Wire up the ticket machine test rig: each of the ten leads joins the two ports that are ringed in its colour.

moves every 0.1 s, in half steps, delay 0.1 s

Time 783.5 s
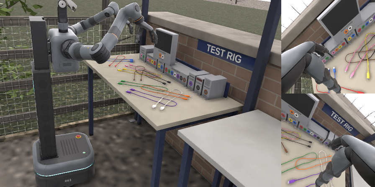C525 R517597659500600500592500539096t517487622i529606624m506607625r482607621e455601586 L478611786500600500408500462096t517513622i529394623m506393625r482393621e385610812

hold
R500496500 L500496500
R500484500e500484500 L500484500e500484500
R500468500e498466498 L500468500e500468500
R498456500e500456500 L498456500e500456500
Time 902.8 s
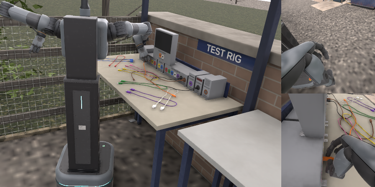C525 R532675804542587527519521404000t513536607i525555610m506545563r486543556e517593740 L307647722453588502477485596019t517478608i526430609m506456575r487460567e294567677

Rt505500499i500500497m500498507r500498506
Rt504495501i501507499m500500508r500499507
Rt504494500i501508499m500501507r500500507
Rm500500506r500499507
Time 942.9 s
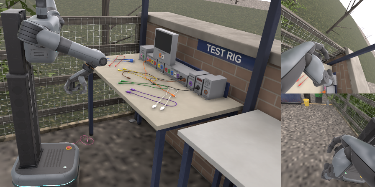C525 R430647548510588454401514505019t517522608i526570609m506544575r487540567e388567528 L426535767580528554561464429019t517478607i526429609m506456575r487460567e332546758

L479570528491470513500e500482486
L479576528489472513500e492480479
L477578526489474511500e498488486
L475578525487474511500
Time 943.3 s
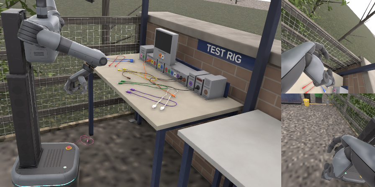C525 R430647548510588454401514505019t517522608i526570609m506544575r487540567e388567528 L420552774563538568578466447019t517478607i526429609m506456575r487460567e331543755

L473582527485476510500
L471586527487478511500
L469586525487478511500
L468586521485480508500
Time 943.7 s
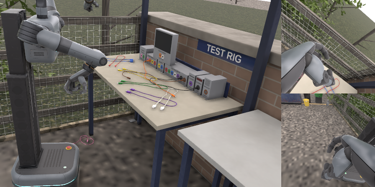C525 R430647548510588454401514505019t517522608i526570609m506544575r487540567e388567528 L414571780547550573588468466019t517478607i526429609m506456575r487460567e332543755

L466588518485482508500
L464590516485486508500e492506503
L460592514485488506500e490508503
L458592512485490506500
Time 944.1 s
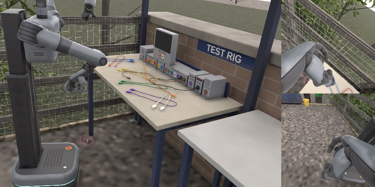C525 R430647548510588454401514505019t517522608i526570609m506544575r487540567e389566528 L405591784534560572593470480019t517478607i526429609m506456575r487460567e330544755

L457592507485492506500
L455592503485494506500
L456592501485494506500
L454592499485494506500
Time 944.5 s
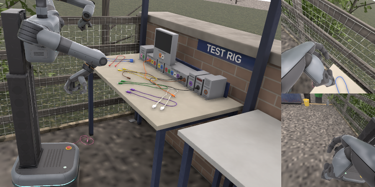C525 R430647548510588454401514505019t517522608i526570609m506544575r487540567e389566528 L395612785527569567596473489019t517478607i526429609m506456575r487460567e329543753

L452590497485496504500
L450590495485496504500
L451590491487496505500e511508511
L451590489487496505500
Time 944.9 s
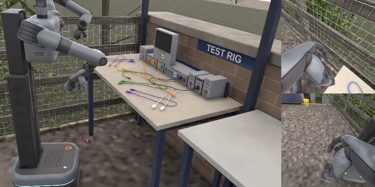C525 R430647548510588454401514505019t517522608i526570609m506544575r487540567e389567528 L385633784522576561597476495019t517478607i526429609m506456575r487460567e330543754

L451588489487496505500
L449588488487496505500
L449590486487496505500
L449588484487498505500
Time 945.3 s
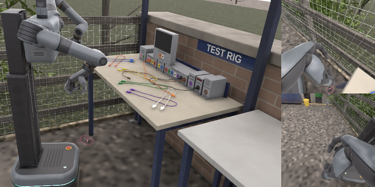C525 R430647548510588454401514505019t517522608i526570609m506544575r487540567e388567528 L373653781518582554598479500019t517478607i526429609m506456575r487460567e336546759

L449588484487498505500
L447588484490498503500
L448588482490498503500
L448588482490498503500
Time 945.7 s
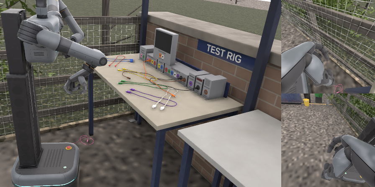C525 R430647548510588454401514505019t517522608i526570609m506544575r487540567e388567528 L362673777515587547598481504019t517478607i526429609m506456575r487460567e343555767

L450586482490498503500
L456576483490498503500
L461562486492500503500
L471546491
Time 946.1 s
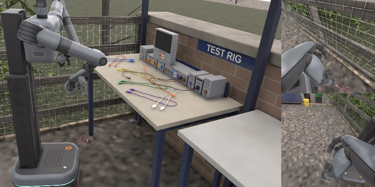C525 R430647548510588454401514505019t517522608i526570609m506544575r487540567e388567528 L353689774513590542598483506019t517478607i526429609m506456575r487460567e347564773

L481532494496500502500
L490516495
hold
hold
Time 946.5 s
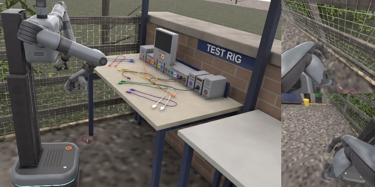C525 R430647548510588454401514505019t517522608i526570609m506544575r487540567e388567528 L348697772512591539599485506019t517478607i526429609m506456575r487460567e349570775

hold
R500502500 L500500500
R500506500 L500506500
R500512500e500514500 L500512500e500514500
R500518500e498522500 L500520500e498520498
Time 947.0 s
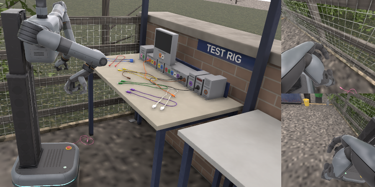C525 R430648548510588454401514505019t517522608i526570609m506544575r487540567e389567528 L348697772512591539599485506019t517478607i526429609m506456575r487460567e349571775

R498524500e498528500 L500524500e498524498
R500530500e500532500 L500530500e500530500
R500538500e500538500 L500536500e500538500
R500542500e500540500 L500542500e500542500
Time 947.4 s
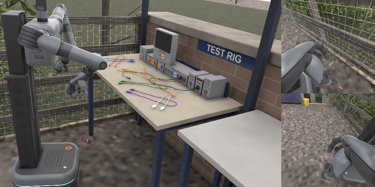C525 R430654548510588454401514505019t517522608i526570609m506544575r487540567e389575528 L348704772512591539599485506019t517478607i526429609m506456575r487460567e349579775

R500546500e502542500 L500548500e502548502
R500550500e504542500 L500550500e504550502
R500548500e504542500 L500546500e502546502
R500540500e500540500 L502540500e500540500
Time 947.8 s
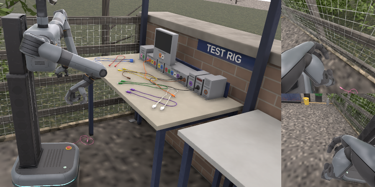C525 R430665548510588454401514505019t517522608i526570609m506544575r487540567e389584528 L348715772512591539599485506019t517478607i526429609m506456575r487460567e350590776

R500538500e498540500 L500538500e500538500
R500538500e498540500 L500538500e500538500
R500540500e500540500 L500540500e500540500
R500540500e500540500 L500542500e500542500
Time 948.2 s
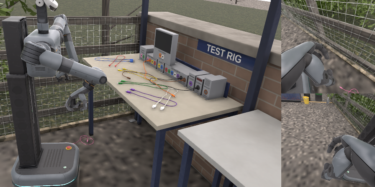C525 R430674548510588454401514505019t517522608i526570609m506544575r487540567e389593528 L348724772512591539599485506019t517478607i526429609m506456575r487460567e350598776

R500538500e500540500 L500540500e500540500
R500540500e500540500 L498540500e500540500
R500540500e500540500 L500538500e500538500
R500538500e500540500 L500538500e500538500
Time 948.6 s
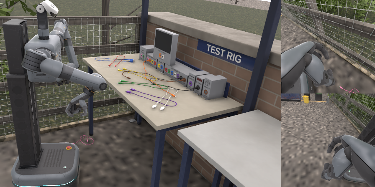C525 R430683548510588454401514505019t517522608i526570609m506544575r487540567e389602528 L348733772512591539599485506019t517478607i526429609m506456575r487460567e350607776

R500538500e498538500 L500536500e498538500
R500538500e498538500 L500538500e498538500
R500540500e500540500 L500542500e500542500
R500542500e500540500 L500542500e502542500
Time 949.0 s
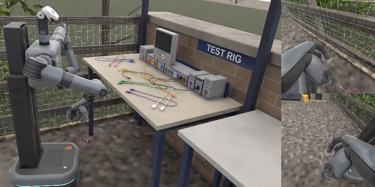C525 R430690548510588454401514505019t517522608i526570609m506544575r487540567e389609528 L348740772512591539599485506019t517478607i526429609m506456575r487460567e350614776

R500540500e500540500 L500540500e500540500
R500538500e498540500 L500538500e500538500
R500538500e498540500 L498538500e500538500
R498542500e500540500 L502540500e500542500
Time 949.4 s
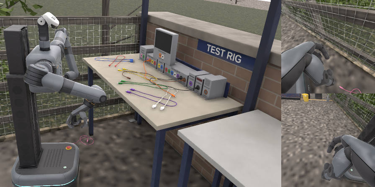C525 R430700548510588454401514505019t517522608i526570609m506544575r487540567e389620528 L348750772512591539599485506019t517478607i526429609m506456575r487460567e350625776

R500542500e500540500 L500542500e500542500
R500540500e500540500 L498540500e500540500
R500538500e498540500 L502538500e500538500
R500540500e500540500 L500540500e500540500
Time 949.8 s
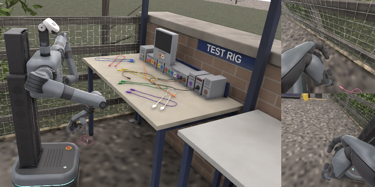C525 R430709548510588454401514505019t517522608i526570609m506544575r487540567e389629528 L348759772512591539599485506019t517478607i526429609m506456575r487460567e350634776

R500538500e500540500 L500538500e500540500
R500540500e500540500 L500540500e500540500
R498542500e500540500 L500542500e500542500
R500538500e500540500 L500538500e500538500
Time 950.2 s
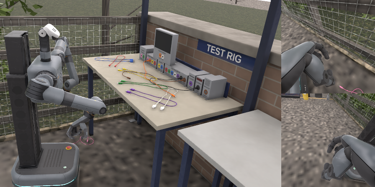C525 R430717548510588454401514505019t517522608i526570609m506544575r487540567e389636528 L348767772512591539599485506019t517478607i526429609m506456575r487460567e350641776

R500536500e500538500 L500536500e500536500
R500538500e500538500 L500538500e500538500
R502538500e500538500 L498538500e500540500
R500536500e500538500 L500536500e498536500
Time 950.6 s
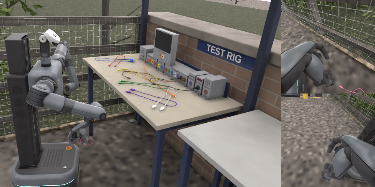C525 R430727548510588454401514505019t517522608i526570609m506544575r487540567e389646528 L348777772512591539599485506019t517478607i526429609m506456575r487460567e350651776

R498538500e500538500 L500538500e500538500
R500538500e500538500 L500538500e500538500
R500538500e500538500 L502538500e500538500
R500538500e500538500 L498536500e500538500
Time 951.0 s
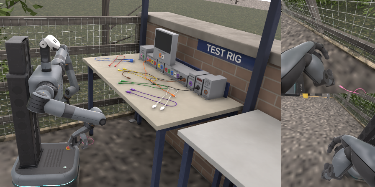C525 R430735548510588454401514505019t517522608i526570609m506544575r487540567e389655528 L348785772512591539599485506019t517478607i526429609m506456575r487460567e350660776

R500536500e500536500 L500536500e500536500
R500534500e500536500 L500536500e500536500
R500532500e498536500 L500532500e498532498
R500526500e494534499 L500526500e496526496
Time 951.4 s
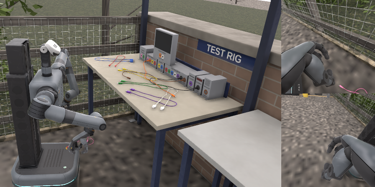C525 R430743548510588454401514505019t517522608i526570609m506544575r487540567e389663528 L348793772512591539599485506019t517478607i526429609m506456575r487460567e349667776

R500520500e496526500 L500518500e496520498
R500512500e498516500 L500512500e498512498
R500506500
L500504500
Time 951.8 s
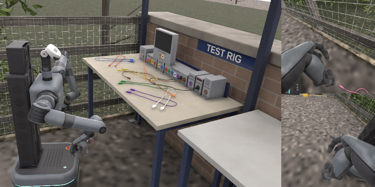C525 R430747548510588454401514505019t517522608i526570609m506544575r487540567e388667528 L348797772512591539599485506019t517478607i526429609m506456575r487460567e349670775

hold
hold
hold
R500502500
R500508500e500508500 L500508500e500508500
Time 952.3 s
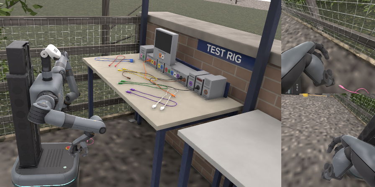C525 R430747548510588454401514505019t517522608i526570609m506544575r487540567e388667528 L348797772512591539599485506019t517478607i526429609m506456575r487460567e349670775

R500518500e500518500 L500518500e500520500
R500528500e500528500 L500528500e500530500
R500538500e500536500 L500538500e500538500
R500548500e502542500 L500548500e502548502
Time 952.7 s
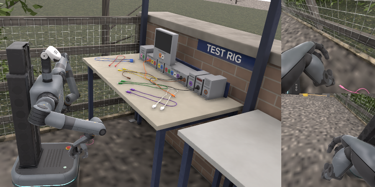C525 R430752548510588454401514505019t517522608i526570609m506544575r487540567e389672528 L348802772512591539599485506019t517478607i526429609m506456575r487460567e349677775

R500552500e504544500 L500552500e504552502
R500546500e502542500 L500546500e502546502
R500540500e500540500 L500540500e500540500
R498538500e500540500 L498538500e500540500
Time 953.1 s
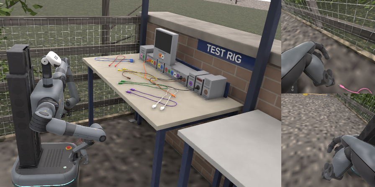C525 R430762548510588454401514505019t517522608i526570609m506544575r487540567e389682528 L348812772512591539599485506019t517478607i526429609m506456575r487460567e350687776

R500540500e500540500 L500540500e500540500
R500540500e500540500 L500538500e500540500
R500540500e500538500 L500540500e500540500
R498538500e500538500 L500538500e500540500
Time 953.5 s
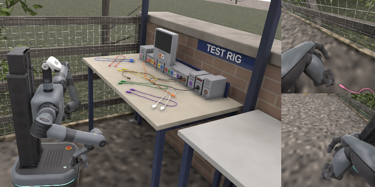C525 R430771548510588454401514505019t517522608i526570609m506544575r487540567e389691528 L348821772512591539599485506019t517478607i526429609m506456575r487460567e350696776

R500536500e498538500 L500536500e500536500
R500538500e500538500 L500538500e500538500
R500536500e500538500 L502538500e500538500
R500536500e500538500 L500536500e500538500
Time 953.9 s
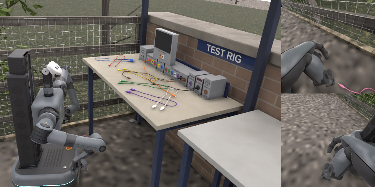C525 R430780548510588454401514505019t517522608i526570609m506544575r487540567e389699528 L348830772512591539599485506019t517478607i526429609m506456575r487460567e350704776

R500538500e500536500 L500536500e500536500
R500538500e500536500 L498536500e500536500
R500536500e500536500 L500538500e500538500
R500534500e500536500 L502536500e500536500
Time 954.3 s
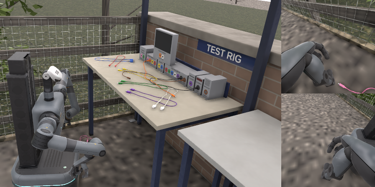C525 R430788548510588454401514505019t517522608i526570609m506544575r487540567e389707528 L348838772512591539599485506019t517478607i526429609m506456575r487460567e350712776

R500536500e500536500 L500534500e500536500
R500534500e500536500 L500534500e500534500
R500528500e496534500 L498528500e498528498
R500518500e494526501 L500518500e494518495
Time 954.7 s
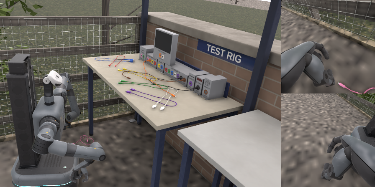C525 R430795548510588454401514505019t517522608i526570609m506544575r487540567e389713528 L348845772512591539599485506019t517478607i526429609m506456575r487460567e350718776

hold
hold
hold
hold
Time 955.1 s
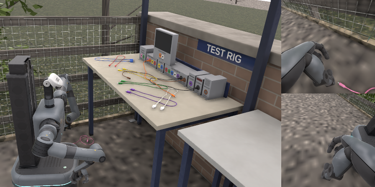C525 R430797548510588454401514505019t517522608i526570609m506544575r487540567e388717528 L348847772512591539599485506019t517478607i526429609m506456575r487460567e349720775

hold
L508508499500496502500t500497500i500504499
L520516500498492504500t500498500i500503499
L534526500497492508500t500494499i499506498m500500498r500500498
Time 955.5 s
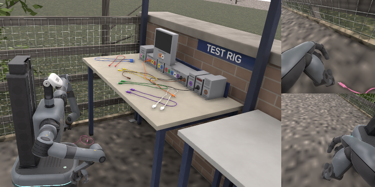C525 R430797548510588454401514505019t517522608i526570609m506544575r487540567e389717528 L350849772509592538599486509016t517476607i526432609m506456575r487460567e350723776

L544534501497492512500t500501500i500501500m500500501r500500501
L550540501495486511500t501497499i500504499m500500499r500500499
L552540502495480508500t500501501i500499501m500500501r500500501
L550538503496474504500t500499500i500502500
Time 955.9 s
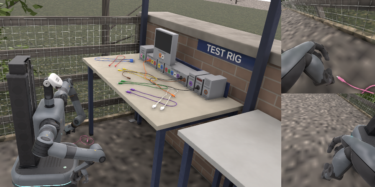C525 R430797548510588454401514505019t517522608i526570609m506544575r487540567e389717528 L360857772498593536598494520012t518474607i526435608m506456574r487460566e356735778

L546538505496470502500t499501501i500498501
L544536507496470500500
L543536509496470498500
L541536511496468498500
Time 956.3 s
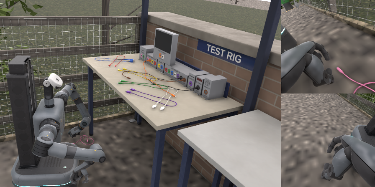C525 R430797548510588454401514505019t517522608i526570609m506544575r487540567e389717528 L370865773490594531590496542013t517474608i526433609m506456575r487460567e361744778

L541536513494470497500
L539536514494470495500
L536536516496468496500
L536536518496468498500
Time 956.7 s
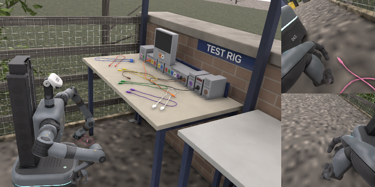C525 R430797548510588454401514505019t517522608i526570609m506544575r487540567e389717528 L378873776484596525577496563013t517474608i526433609m506456575r487460567e364754777

L536534520496470498500
L534534522498470496500
L532534522498470496500
L528530519498474496500
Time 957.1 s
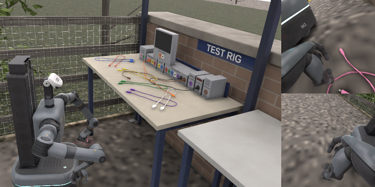C525 R430797548510588454401514505019t517522608i526570609m506544575r487540567e389717528 L386881781481597518560497580013t517474608i526433609m506456575r487460567e368764773

L522524517498480498500
L517518514500484498500
L511512507500490498500
L506506505500496498500
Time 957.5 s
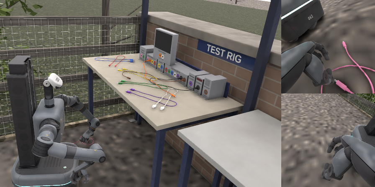C525 R430797548510588454401514505019t517522608i526570609m506544575r487540567e389717528 L390885783480597515550497587013t517474608i526433609m506456575r487460567e370770770

hold
hold
hold
L496502504t500499500i500501500
L491506507500504500500
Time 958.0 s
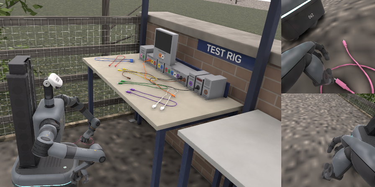C525 R430797548510588454401514505019t517522608i526570609m506544575r487540567e389717528 L390885784481597515549497587013t517474608i526433609m506456575r487460567e370771770

L485510512500508500500
L480510516500510500500
L478510516502510500500
L480510514502508500500
